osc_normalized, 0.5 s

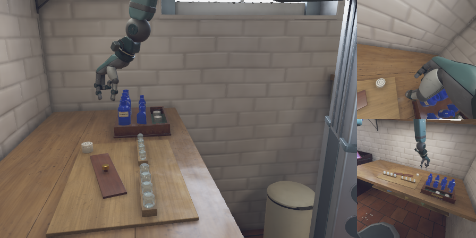R 639 11 967, 0 20 -98, 95 -29 -6, 27, tips 15 18 125, 15 76 126, 6 43 74. Camera 145 840 1159, 28 -92 -28, -96 -29 0

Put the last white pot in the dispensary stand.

[0.138, 0.434, -0.377, -0.055, 0.001, 0.265, 0.44, 0.000, 0.000, 0.000, 0.000, 0.000, 0.000, 0.000, 0.000, 0.000]
